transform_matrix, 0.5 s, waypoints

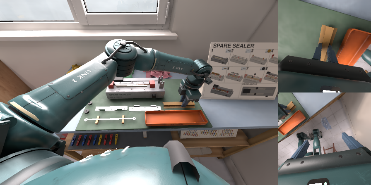R 336 -341 305, 0 1 -100, 0 -100 -1, 110. L 497 -94 24, 1 0 -100, -94 -34 -1, 19. Base. Head 18 45. Camera 107 25 438, 67 22 -71, 31 -95 0
right matrix: 1.000 0.000 0.000 0.336 0.000 -1.000 0.006 -0.341 0.000 -0.006 -1.000 0.305; gripper: 0.110
left matrix: 0.335 -0.942 0.010 0.497 -0.942 -0.335 0.003 -0.094 0.000 -0.010 -1.000 0.024; gripper: 0.019
base: 0.000 0.000 0.000
head: 0.313 0.784

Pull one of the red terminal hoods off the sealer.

right matrix: 1.000 0.000 -0.001 0.337 0.000 -1.000 0.006 -0.341 -0.001 -0.006 -1.000 0.305
left matrix: 0.335 -0.942 0.009 0.497 -0.942 -0.335 0.003 -0.094 0.000 -0.010 -1.000 0.025; gripper: 0.031
head: 0.312 0.783
